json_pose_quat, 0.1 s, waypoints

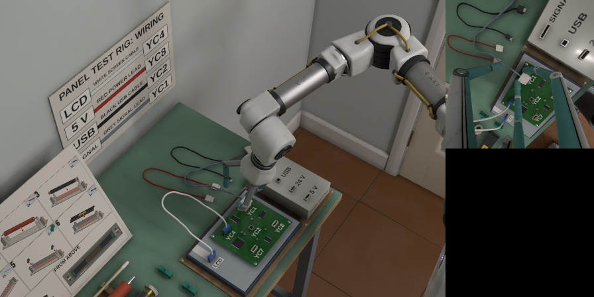R 534 -141 66, 25 -5 -97, -95 16 -25, 44, tips 0 -51 199, 17 4 202, -17 3 202. Base. Camera 142 731 1437, 29 -56 -78, -89 -46 0
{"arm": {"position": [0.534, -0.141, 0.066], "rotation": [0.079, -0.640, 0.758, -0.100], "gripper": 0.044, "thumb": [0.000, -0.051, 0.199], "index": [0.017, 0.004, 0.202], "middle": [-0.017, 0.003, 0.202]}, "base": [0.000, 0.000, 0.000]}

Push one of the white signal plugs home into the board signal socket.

{"arm": {"position": [0.541, -0.141, 0.065], "rotation": [0.191, -0.617, 0.726, -0.234], "gripper": 0.029, "thumb": [0.000, -0.052, 0.200], "index": [-0.004, 0.002, 0.195], "middle": [0.002, 0.002, 0.196]}, "base": [0.000, -0.001, 0.000]}
